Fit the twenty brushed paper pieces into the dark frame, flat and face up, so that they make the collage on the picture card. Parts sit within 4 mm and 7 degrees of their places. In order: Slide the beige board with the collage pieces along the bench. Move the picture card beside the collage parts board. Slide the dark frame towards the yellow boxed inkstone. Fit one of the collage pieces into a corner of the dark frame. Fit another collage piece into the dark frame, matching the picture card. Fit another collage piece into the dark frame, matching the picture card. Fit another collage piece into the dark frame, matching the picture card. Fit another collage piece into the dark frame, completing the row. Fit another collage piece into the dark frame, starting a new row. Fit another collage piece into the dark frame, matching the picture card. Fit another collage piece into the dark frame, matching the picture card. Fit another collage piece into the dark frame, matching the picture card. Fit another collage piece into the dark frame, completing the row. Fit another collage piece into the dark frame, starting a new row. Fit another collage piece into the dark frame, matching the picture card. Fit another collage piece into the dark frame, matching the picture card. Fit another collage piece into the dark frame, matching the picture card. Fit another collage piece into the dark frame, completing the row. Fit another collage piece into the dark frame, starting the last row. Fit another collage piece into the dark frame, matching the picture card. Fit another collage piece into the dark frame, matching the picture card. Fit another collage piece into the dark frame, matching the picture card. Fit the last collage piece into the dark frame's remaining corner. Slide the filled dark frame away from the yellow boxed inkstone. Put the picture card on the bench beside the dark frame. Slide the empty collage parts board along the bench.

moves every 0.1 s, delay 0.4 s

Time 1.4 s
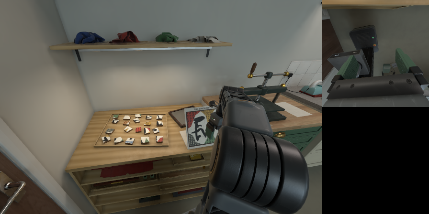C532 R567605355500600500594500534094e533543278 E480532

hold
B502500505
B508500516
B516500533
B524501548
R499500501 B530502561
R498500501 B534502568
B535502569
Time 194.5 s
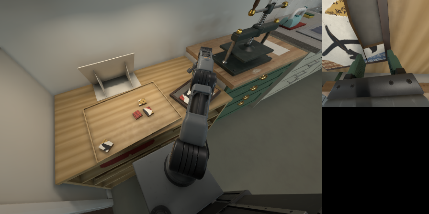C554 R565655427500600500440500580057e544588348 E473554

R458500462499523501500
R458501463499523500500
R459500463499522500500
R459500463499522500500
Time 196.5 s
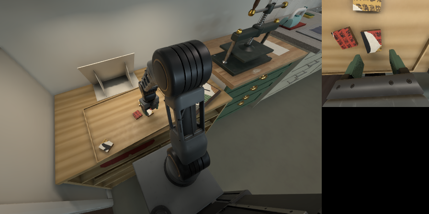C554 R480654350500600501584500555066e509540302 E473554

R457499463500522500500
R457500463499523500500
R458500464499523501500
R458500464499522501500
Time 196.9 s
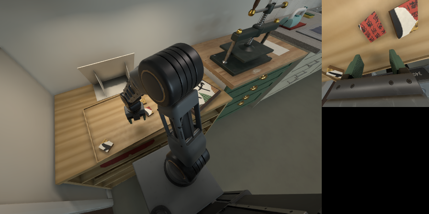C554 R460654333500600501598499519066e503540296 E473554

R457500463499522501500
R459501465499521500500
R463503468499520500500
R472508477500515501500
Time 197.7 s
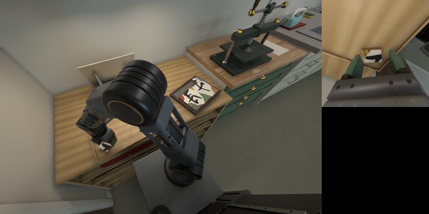C554 R429656305500600501592500461066e487545288 E473554

R500500500500500500500
hold
hold
hold
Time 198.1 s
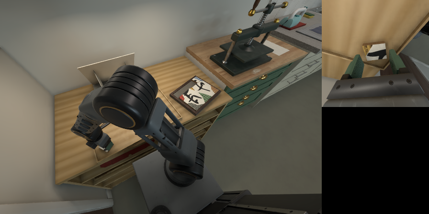C554 R428657304500600500591500459066e485546288 E473554

R500508500
R500515500
R500515500
R500511500
hold
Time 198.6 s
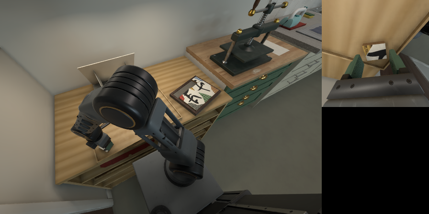C554 R428658304500600500591500459066e484547288 E473554

hold
hold
R500500501500500500490
hold
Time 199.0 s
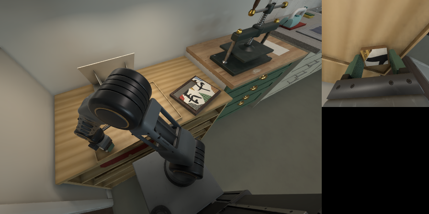C554 R428663304500600500591500459066e481549289 E473554

hold
hold
R500500500500500500497
hold
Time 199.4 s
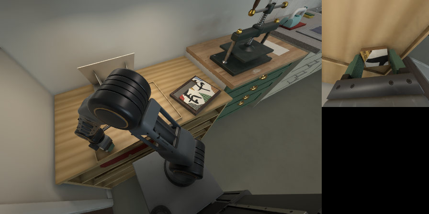C554 R428663304500600500591500459063e481549289 E473554

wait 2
R501491500
R502483501
R508478506500498500500
R516480514500496500500
R527486525500493500500
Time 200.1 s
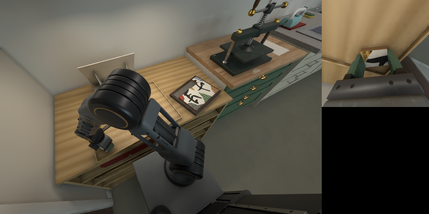C554 R428662304500600500591500459058e482548289 E473554

R537495533500490500500
R541499536500489500500
R542500536500489500500
R541500537501488500500
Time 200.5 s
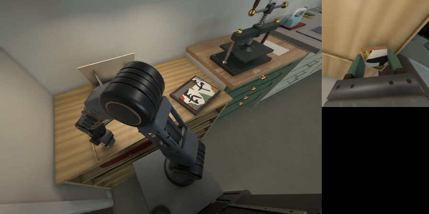C554 R434654310500600500593500464058e490543290 E473554

R541500538501488499500
R541500537500489499500
R542501537500489499500
R542501537501489499500
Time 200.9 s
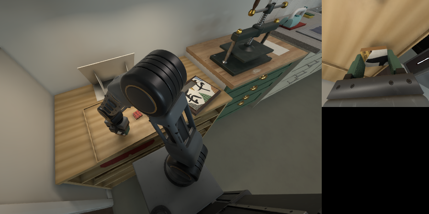C554 R452654326499600500598501481058e500541294 E473554

R541500537501489500500
R541500537501488500500
R542500537501488499500
R542500537500489499500
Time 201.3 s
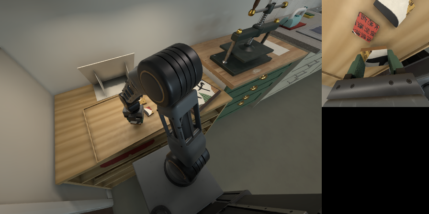C554 R470654341500600499600500497058e506540299 E473554

R542500538500489499500
R541500538501489499500
R541500537501489499500
R542501537501489499500
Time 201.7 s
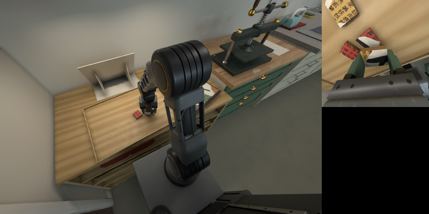C554 R488654357499600499599501514058e511541305 E473554

R542501538500488499500
R541500538500488500500
R541500538501489500500
R542500538501489499500
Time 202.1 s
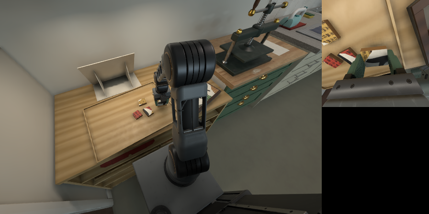C554 R507654375500600500595500532058e517544314 E473554

R542500537500489499500
R541501537500489499500
R541501538501489500500
R541500538501488500500
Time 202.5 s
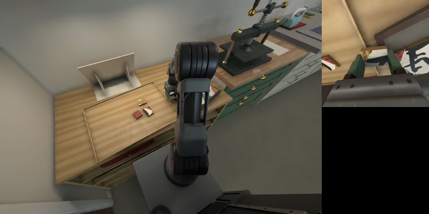C554 R525654391500600500588501548058e524550323 E473554

R542500537500488499500
R540501535500489499500
R535503532501491500500
R527506525501493500500
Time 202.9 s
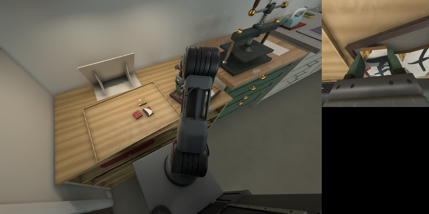C554 R540654405499600500580501560058e531559333 E473554

R518509517501495499500
R508506508
R502502502
R500500500500500500500
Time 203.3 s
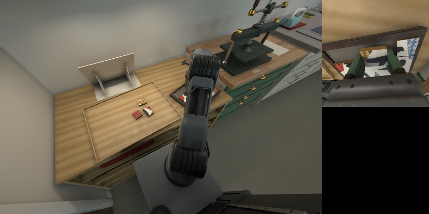C554 R556656419499600500570501571058e539572342 E473554

hold
R500500501
hold
hold
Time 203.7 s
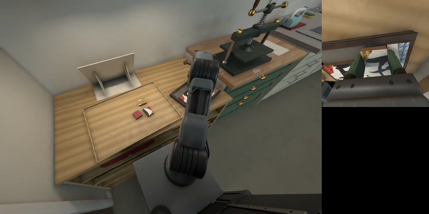C554 R558657420500600500569500572058e540575344 E473554

hold
R500504500
R500507500
R502506500
R503502500
R502502500
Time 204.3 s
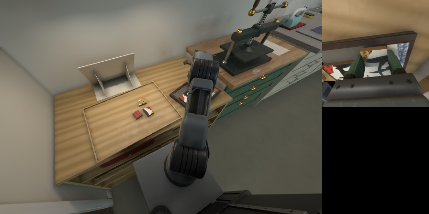C554 R558657420500600500569500572058e540575344 E473554

R501503500
R500503501
hold
hold
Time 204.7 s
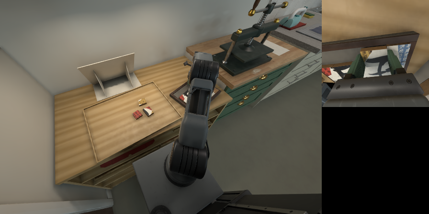C554 R559659420500600500569500572058e540576344 E473554

R500500501
hold
hold
R500500501500500500505
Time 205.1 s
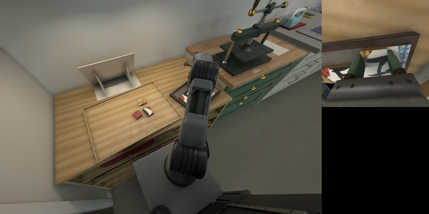C554 R559660421500600500569500572058e540577345 E473554

hold
hold
hold
hold
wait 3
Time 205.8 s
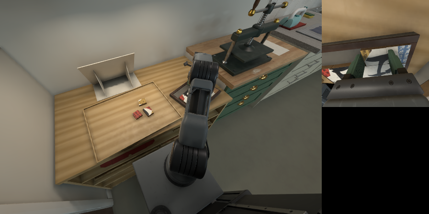C554 R559660421500600500569500572063e540577345 E473554

R500492500
R498484499500501500490
R488484494500508500500
R475491487500515500500
R463495482500522500500
R455498479500527500500
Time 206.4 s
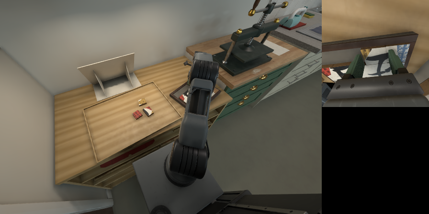C554 R558657421500600500569500572063e540576344 E473554

R453500478500528500500
R452500478499529500500
R453500478499529501500
R452500478500529501500
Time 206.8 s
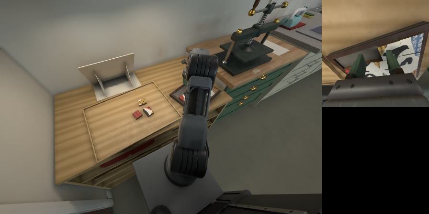C554 R544654414500600500588500547053e533565339 E473554

R453500477500529500500
R452500477500529500500
R453500478500529501500
R453499478500529501500
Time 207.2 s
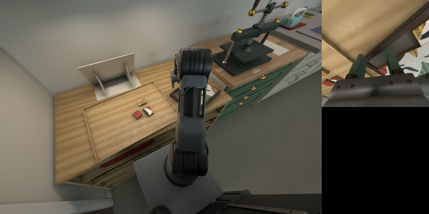C554 R521654403500600500600500501053e524558332 E473554

R453500478499529501500
R453500478499529501500
R452500478500529500500
R453500478500528500500
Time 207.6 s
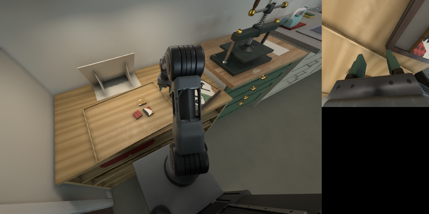C554 R503654394500600501593500463053e515553327 E473554

R455502479500527501500
R460504481500525501500
R471508486499518500500
R482511492499511500500
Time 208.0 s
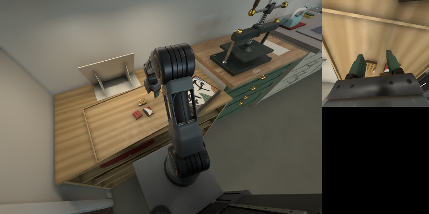C554 R480654383501600500566500425053e507551322 E473554

R492508497500505501500
hold
hold
R500500500500500500500
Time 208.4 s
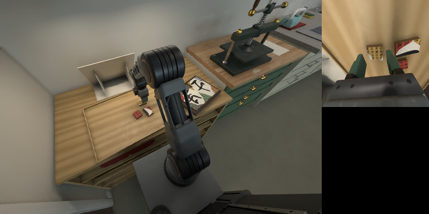C554 R469658378501600500546500411053e500553321 E473554

R500500500
hold
hold
R500507500
R500514500
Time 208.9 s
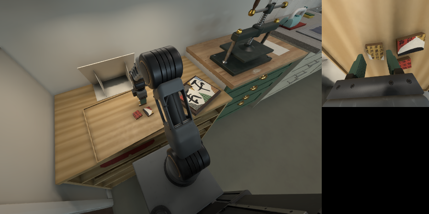C554 R469658378500600500546500411053e500553321 E473554

R500515500
R500511500
hold
R500502500
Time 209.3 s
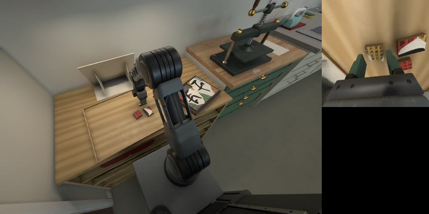C554 R469661378500600500546500411053e499554322 E473554

hold
R500500500500500500489
hold
hold
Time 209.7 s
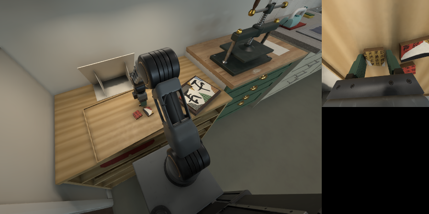C554 R469664378500600500546500411053e499555324 E473554

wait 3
R500500500500500500497
hold
hold
R500491500
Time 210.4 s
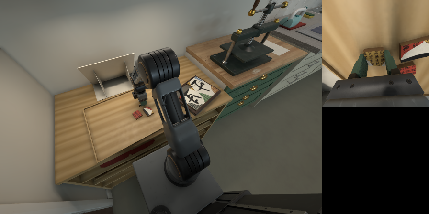C554 R469664378500600500546500411043e499555324 E473554

R502483501500499500500
R508479503500495500500
R516480507500489500500
R531486513500479500500
R543493518500471500500
R548498521500467500500
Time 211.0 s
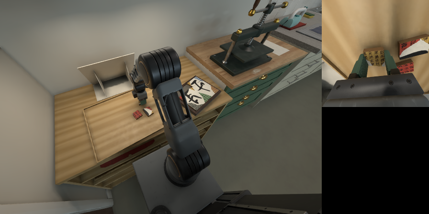C554 R470658378500600500549500413043e501553321 E473554

R548499521500466500500
R549500521500466499500
R549501521500466499500
R548500521500466499500
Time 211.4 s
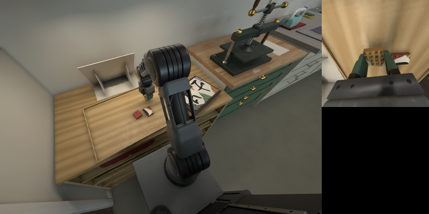C554 R486654385499600500578501437043e508551322 E473554

R549500521501466500500
R549500520501466500500
R549500520500466499500
R549500521500466499500
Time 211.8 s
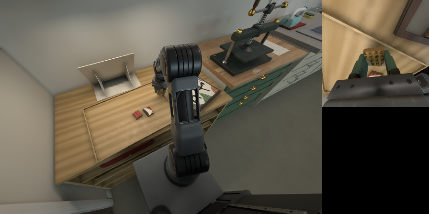C554 R505654393500600499597500477043e517553327 E473554

R548500521500466500500
R546501520500468500500
R541503518501471499500
R531506513501478499500
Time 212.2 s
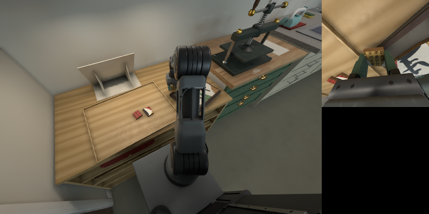C554 R526654402500600500596500527043e526558332 E473554

R520507508500486499500
R509505504500493500500
hold
hold
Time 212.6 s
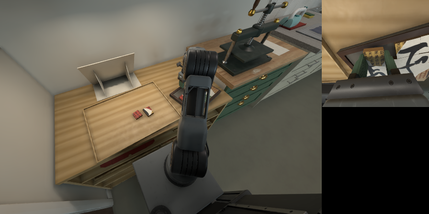C554 R544655411500600500575500567043e534564337 E473554

R499500500
hold
hold
R500503500
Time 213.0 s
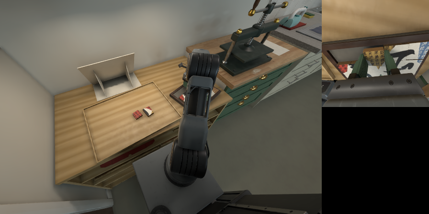C554 R548657412500600500568500573043e535566339 E473554

R500506499
R501506499
R502504500
R503502500
R503501500
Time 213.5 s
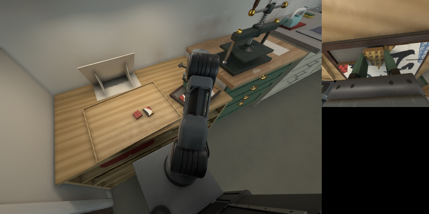C554 R548658412500600500568500573043e535567339 E473554

R501501500
R500503501
hold
hold
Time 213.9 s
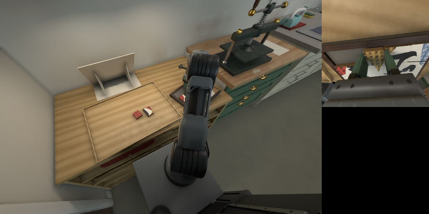C554 R549659412500600500568500573043e536567339 E473554

hold
R500500500500500500505
hold
hold
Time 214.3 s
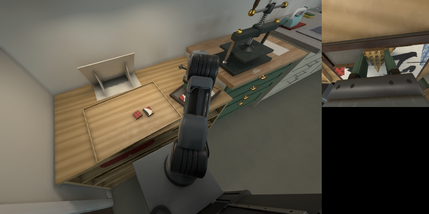C554 R549660412500600500568500573043e536568340 E473554

hold
hold
hold
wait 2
R500492500
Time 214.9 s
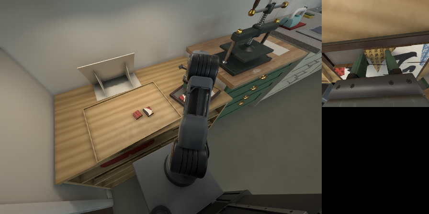C554 R549660412500600500568500573048e536568340 E473554

R498485499500500500507
R490485492
R479490483500501500500
R468494476500503500500
R461498471500504500500
R459500469500503500500
